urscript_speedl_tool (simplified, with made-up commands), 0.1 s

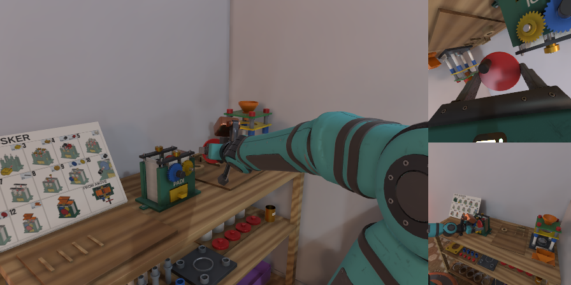R 3 283 953, -35 23 91, -93 -14 -33, 84. Base. Camera 464, 0 26 97, 100 0 0

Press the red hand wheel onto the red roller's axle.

speedl(in_tool([0.093, 0.038, -0.058, -0.61, -0.10, 0.30]), a=5)
rq_move(84)
set_base([0.000, 0.000, 0.00])
